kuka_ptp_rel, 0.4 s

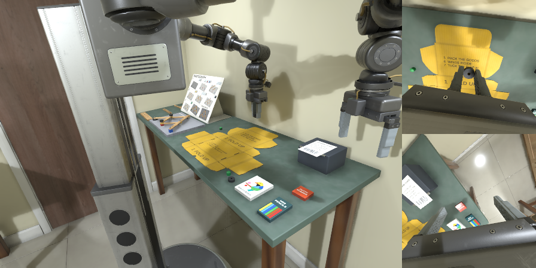R joints 91 25 -107 89 -73 1 154, 553 -212 999, 0 0 -100, 0 -100 0, 110. L joints 78 43 -102 101 -71 -13 -19, 479 312 923, 1 0 -100, 25 -97 0, 25. Torso joints 872. Base. Camera 112 -646 1261, 8 92 -38, 99 -13 -10

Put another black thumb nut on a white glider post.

L: PTP_REL {A1 -2.03, A2 13.38, A3 3.13, A4 6.93, A5 -0.97, A6 -1.01, A7 24.64}
L: GRIP(0.0)
